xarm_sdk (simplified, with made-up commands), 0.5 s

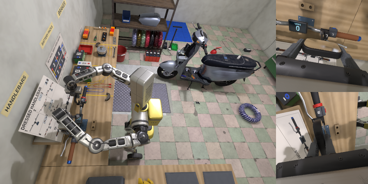R 553 -126 335, 0 0 -100, -100 2 0, 17. L 555 120 336, 0 0 -100, 3 100 0, 99. Base. Camera 192 470 1353, -12 -54 -83, -99 3 12
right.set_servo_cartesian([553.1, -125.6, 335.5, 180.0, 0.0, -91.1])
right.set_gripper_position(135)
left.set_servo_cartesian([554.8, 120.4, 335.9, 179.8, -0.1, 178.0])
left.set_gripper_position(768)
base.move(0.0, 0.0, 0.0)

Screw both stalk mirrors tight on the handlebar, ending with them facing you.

right.set_servo_cartesian([553.0, -125.6, 337.0, 180.0, 0.0, -91.9])
right.set_gripper_position(460)
left.set_servo_cartesian([553.8, 120.5, 337.6, 179.8, -0.1, 175.6])
left.set_gripper_position(850)
